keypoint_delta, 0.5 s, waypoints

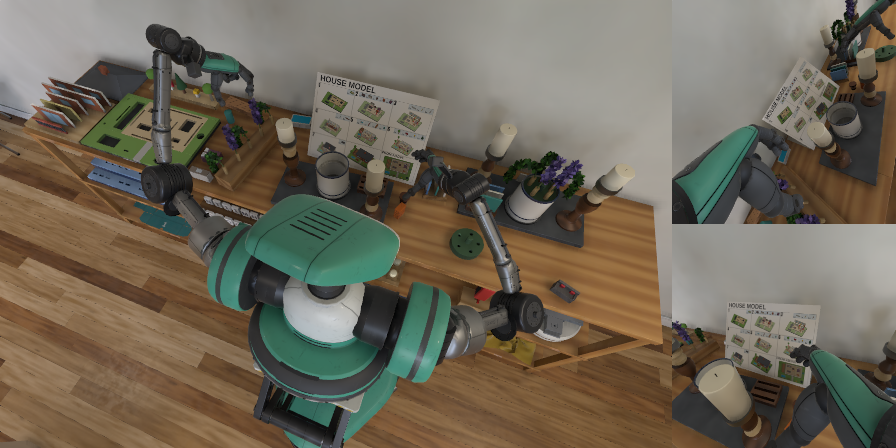R 188 787 598, -64 75 20, 28 -1 96, 96, tips 15 -29 114, 21 122 113, 4 123 115, -12 123 111, -28 118 91. L -289 637 765, 1 100 1, -84 1 -55, 64, tips 14 -7 125, 24 -86 126, 7 -86 125, -10 -40 66, -21 -39 60. Base. Camera 1815, -2 87 49, 100 2 0

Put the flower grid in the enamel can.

R578602488561522444485523453t499499500m500500500l500500500 L500500500496500497504500502t500500500i500500500m500500500r500500500l500500500 B500500500
